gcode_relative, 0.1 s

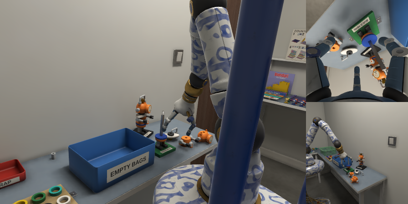R 490 -113 926, 36 10 -93, 67 66 34, 114, tips 0 -65 147, 56 33 147, -56 32 147. Base. Camera -282 422 1305, 85 -45 -28, -46 -89 6

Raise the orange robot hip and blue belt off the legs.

G91 G1 X4.2 Y3.4 Z-9.5 A0.1 B-1.0 C0.4 S115.6
